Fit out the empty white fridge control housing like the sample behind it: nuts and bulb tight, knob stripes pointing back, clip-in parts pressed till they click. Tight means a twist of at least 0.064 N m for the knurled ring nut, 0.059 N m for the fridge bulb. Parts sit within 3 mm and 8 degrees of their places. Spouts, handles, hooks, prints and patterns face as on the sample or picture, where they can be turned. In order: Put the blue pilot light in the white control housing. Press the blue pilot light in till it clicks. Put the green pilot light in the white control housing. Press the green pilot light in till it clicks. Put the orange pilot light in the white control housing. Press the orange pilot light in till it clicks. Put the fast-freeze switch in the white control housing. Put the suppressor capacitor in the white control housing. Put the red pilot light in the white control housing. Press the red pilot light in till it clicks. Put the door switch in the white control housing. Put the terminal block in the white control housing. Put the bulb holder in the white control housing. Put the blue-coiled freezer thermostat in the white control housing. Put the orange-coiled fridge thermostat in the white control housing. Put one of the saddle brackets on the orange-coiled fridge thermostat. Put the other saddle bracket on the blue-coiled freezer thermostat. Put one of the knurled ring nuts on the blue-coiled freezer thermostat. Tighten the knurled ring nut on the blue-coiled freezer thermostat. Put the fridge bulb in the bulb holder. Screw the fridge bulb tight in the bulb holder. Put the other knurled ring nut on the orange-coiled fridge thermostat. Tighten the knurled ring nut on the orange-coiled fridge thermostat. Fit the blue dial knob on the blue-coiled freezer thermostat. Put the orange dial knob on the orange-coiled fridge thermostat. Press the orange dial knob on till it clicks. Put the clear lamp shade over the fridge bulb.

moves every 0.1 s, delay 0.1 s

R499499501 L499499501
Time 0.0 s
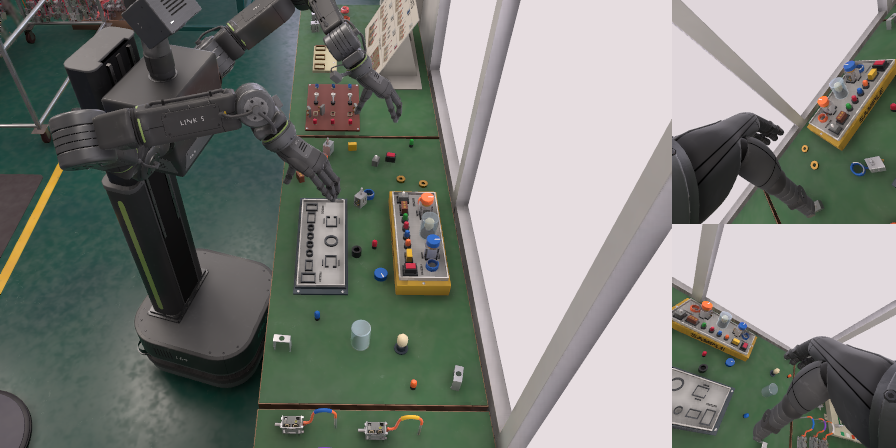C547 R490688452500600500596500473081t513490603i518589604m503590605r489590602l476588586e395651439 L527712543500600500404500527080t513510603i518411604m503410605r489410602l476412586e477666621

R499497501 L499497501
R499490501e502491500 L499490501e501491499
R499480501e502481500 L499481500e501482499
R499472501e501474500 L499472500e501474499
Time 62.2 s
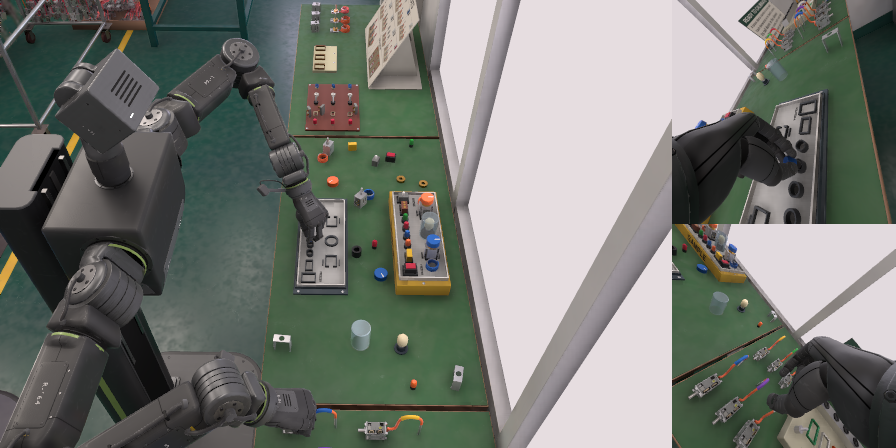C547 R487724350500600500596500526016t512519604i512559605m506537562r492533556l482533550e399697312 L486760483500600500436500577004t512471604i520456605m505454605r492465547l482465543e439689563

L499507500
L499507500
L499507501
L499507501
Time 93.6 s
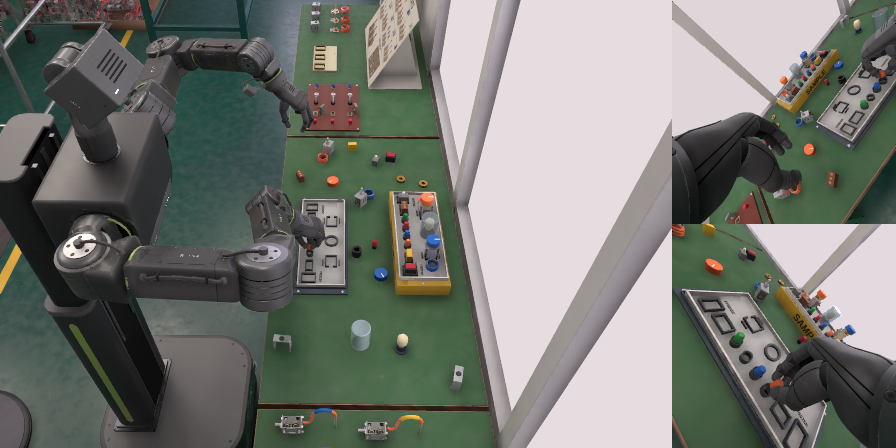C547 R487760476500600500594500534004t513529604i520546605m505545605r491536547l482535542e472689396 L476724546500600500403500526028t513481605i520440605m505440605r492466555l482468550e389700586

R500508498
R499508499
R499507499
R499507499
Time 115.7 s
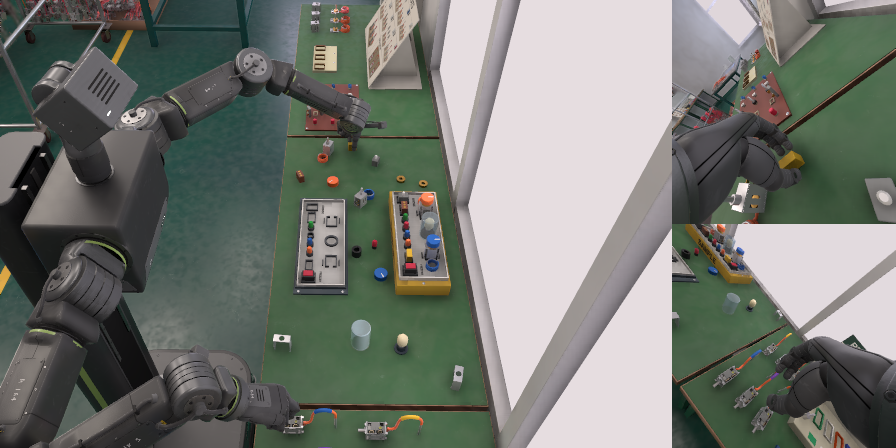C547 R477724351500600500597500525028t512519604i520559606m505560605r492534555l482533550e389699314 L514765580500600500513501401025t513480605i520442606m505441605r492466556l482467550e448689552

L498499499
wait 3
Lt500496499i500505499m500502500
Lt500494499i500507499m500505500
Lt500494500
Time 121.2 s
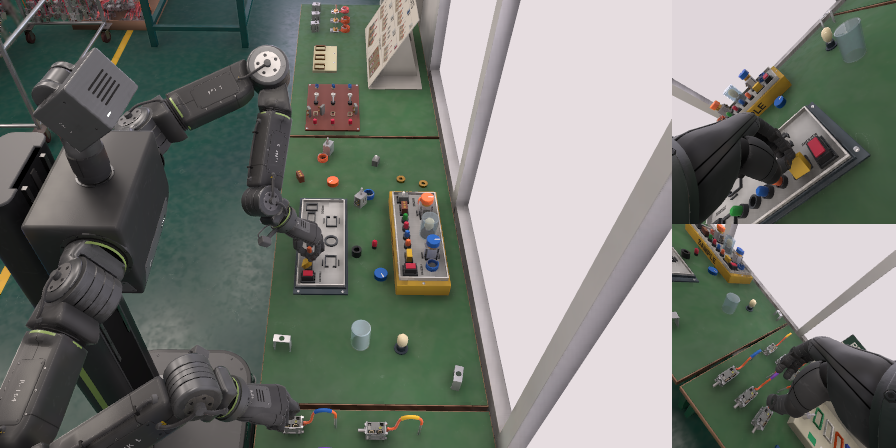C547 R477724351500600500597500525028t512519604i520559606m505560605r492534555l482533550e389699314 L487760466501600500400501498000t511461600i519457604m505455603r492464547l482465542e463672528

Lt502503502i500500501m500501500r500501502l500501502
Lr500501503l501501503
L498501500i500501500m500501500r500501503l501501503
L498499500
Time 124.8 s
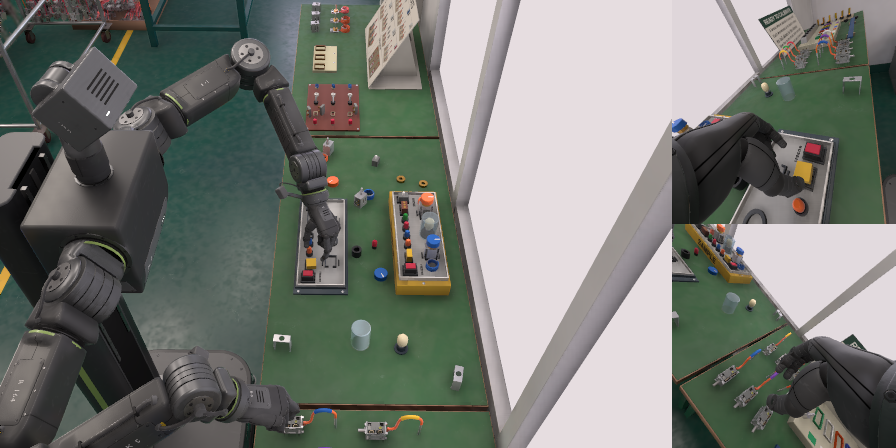C547 R477724351500600501597500525028t512519604i520559606m505560605r492534555l482533550e389699314 L491755467473594479433497574026t513488605i513435605m505464562r492466556l482467550e449682550

L504504500489534515500t500495500i500504500
L504506498490533516500t500495499i500505499
L503507497492532516500t500500499i499500500
L502509497494526514500t500498500i500502500
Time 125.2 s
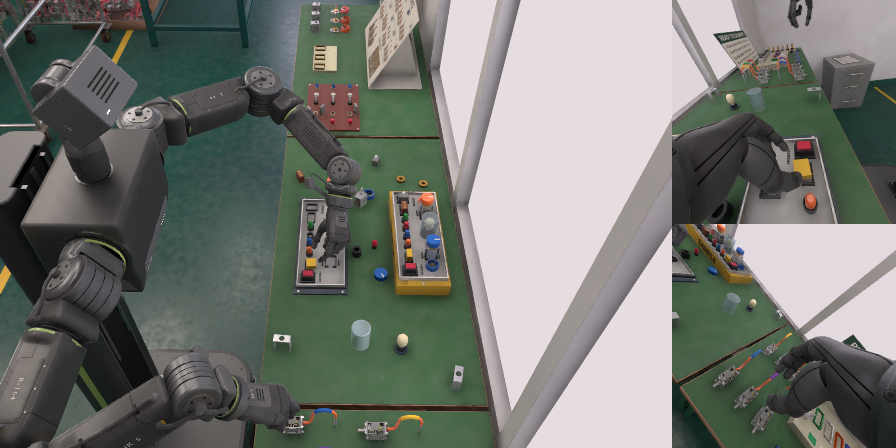C547 R477724351500600500597500525028t512519604i520559606m505560605r492534555l482533550e389699314 L492757467448584484468499595018t513482604i513440605m505464562r492466556l482467550e455697545

L500512499497519511500t501490498i501509498m500500499r500500498l500500499
L499511500499511507500t500499500i500501500m500500501r499500500l500501500
Lm500500501r499500500l500501500
Li499495501m500500501r500500501l500500501
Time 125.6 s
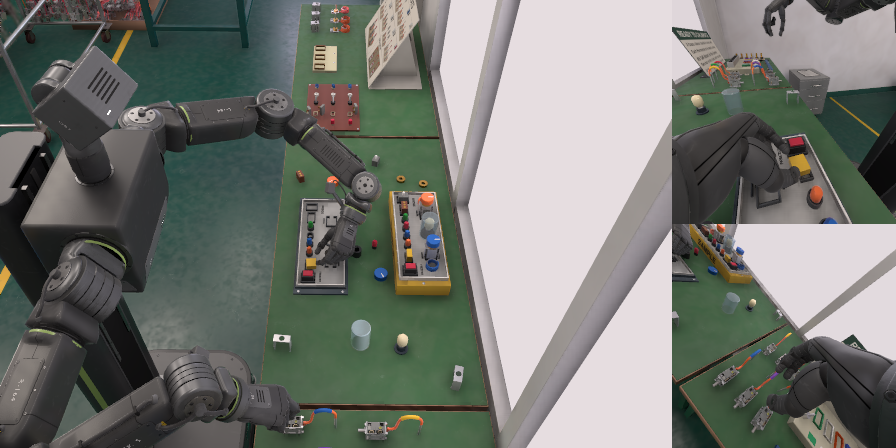C547 R477724351500600500597500525028t512519604i520559606m505560605r492534555l482533550e389699314 L492760467435576493490500599012t513478603i513443604m505464562r491466555l482467550e462705533

Lt500502501
hold
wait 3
L500500502
hold
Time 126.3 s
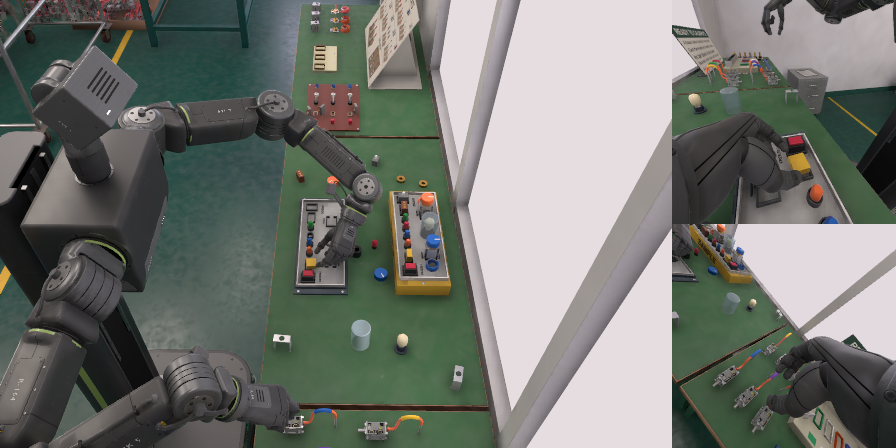C547 R477724351500600500597500525028t512519604i520559606m505560605r492534555l482533550e389699314 L492761467435576494490500600017t513482605i513440605m505464563r492466556l482467551e463705532

hold
hold
L499502500500503500500e504499494
L499505499500505500500e507500489
L498507499500505500500
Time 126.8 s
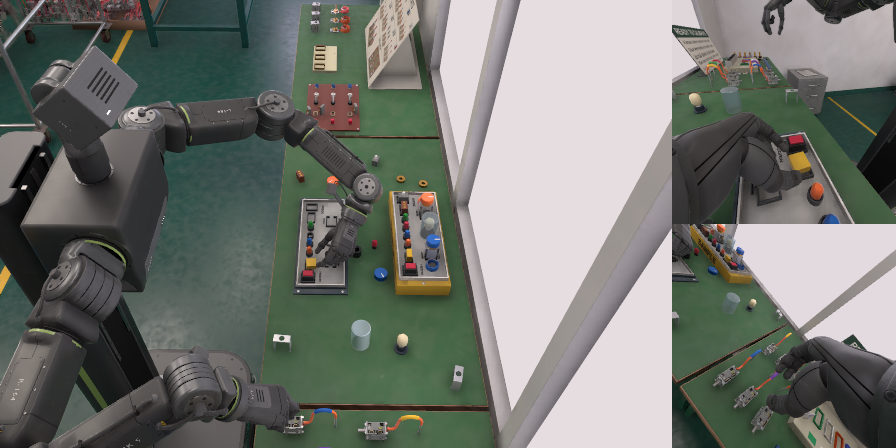C547 R477724351500600500597500525028t512519604i520559606m505560605r492534555l482533550e389699314 L493761467435576494491500600017t513482605i513440605m505464563r492466556l482467551e463705531

L496507499
L494507501
L493506501
L493504501
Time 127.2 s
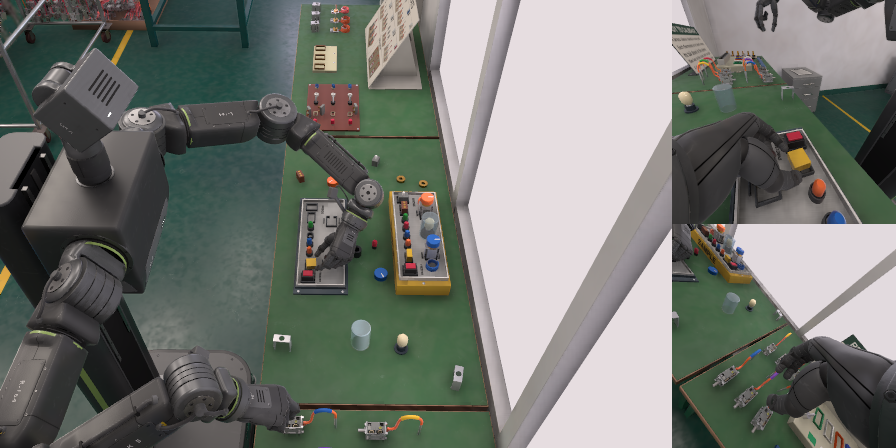C547 R477724351500600500597500525028t512519604i520559606m505560605r492534555l482533550e389699314 L492764466435576497495500600017t513482605i513440605m505464563r492466556l482467551e464706529

L494503501
hold
hold
hold
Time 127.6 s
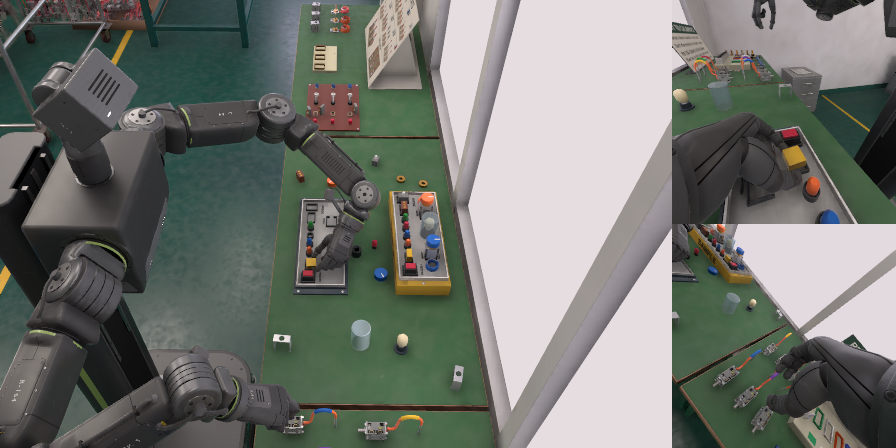C547 R477724351500600500597500525028t512519604i520559606m505560605r492534555l482533550e389699314 L490765467435576497495500600017t513482605i513440605m505464563r492466556l482467551e463707530

Lt500496500i500501501
Lt500494500i500504500
Lt500494500i500505500
Lt500495500i500506500
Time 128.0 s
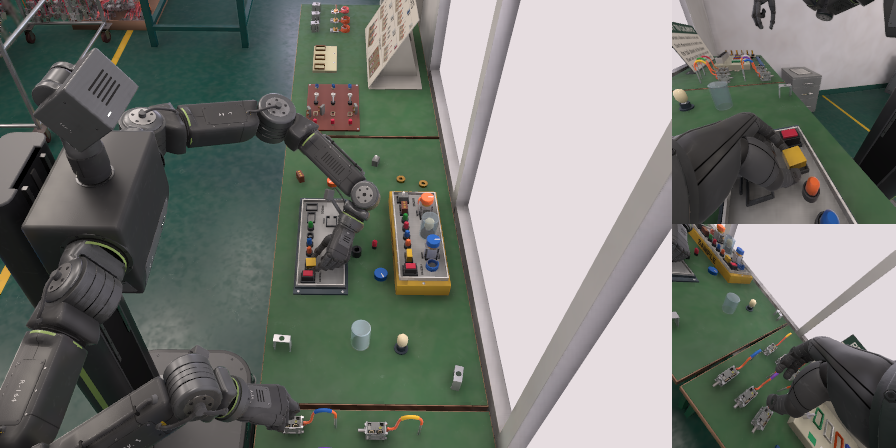C547 R477724351500600500597500525028t512519604i520559606m505560605r492534555l482533550e389699314 L490765467435576497495500600012t513478605i513442606m505464563r492466556l482467551e463707531

Lt500498499i500503499l501500499
Lt500493498i501507498m500500499r500500499
Lt501489497i502511497m500500497r500500497l501500498
Lt501487497i502511497
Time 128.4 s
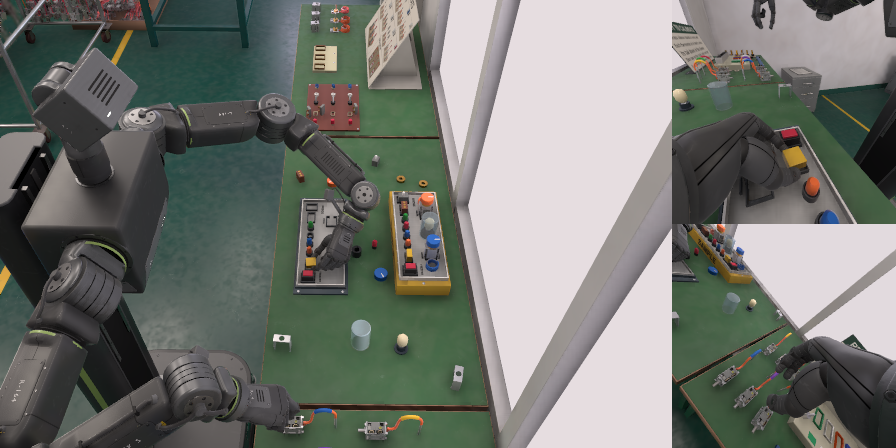C547 R477724351500600500597500525028t512519604i520559606m505560605r492534555l482533550e389699314 L490765466435576497495500600011t513477605i513444605m505464562r492466555l482467550e463707530

Li502512497m500500497l501500498
Lm500500497r500500498l500500498
Lr500500498
Lm500500497r500500498l500500498
hold
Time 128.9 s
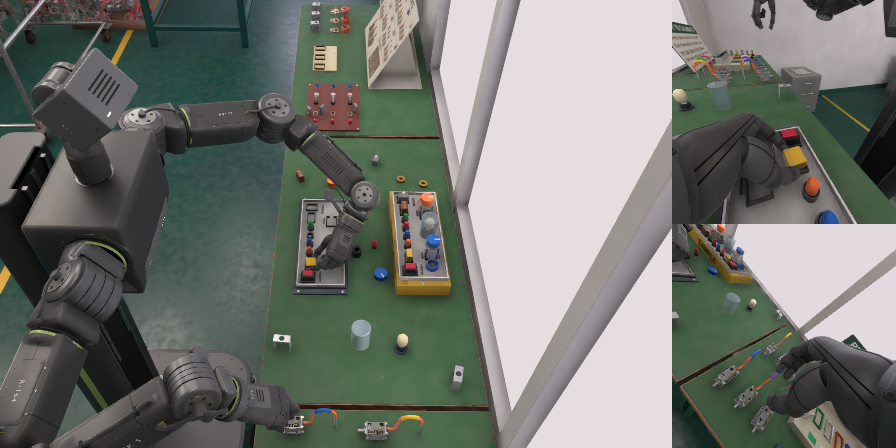C547 R477724351500600500597500525028t512519604i520559606m505560605r492534555l482533550e389699314 L490765466435576497495500600010t513477605i513444605m505464558r492466552l482467547e463707530

Lm500500497r500500498l500500498
L499499500
L499496500
L499492500m500499498r500499498l500499498
L499483501
L499475500500500498500
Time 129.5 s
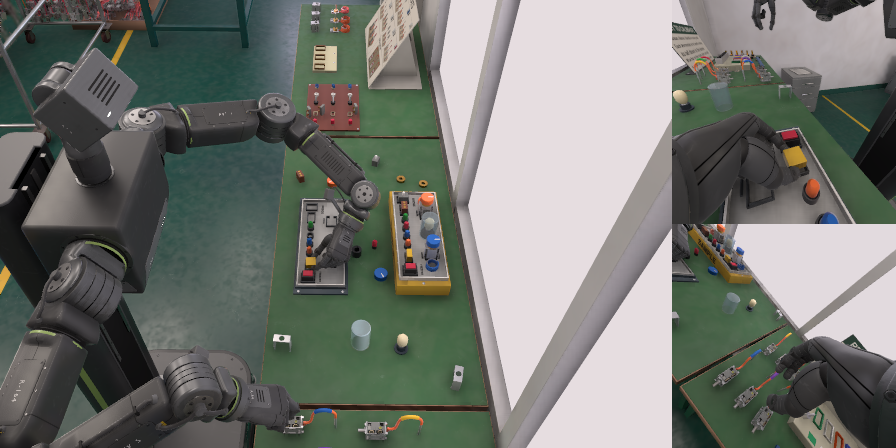C547 R477724351500600500597500525028t512519604i520559606m505560605r492534555l482533550e389699314 L490764466435576497495500600010t513477605i513444605m505463554r492466549l482467545e463706531

L500470494500500490500
L502470487501500481500r499499499l500499499
L503478478501500470500e495471513
L504486471501499462500e496469510
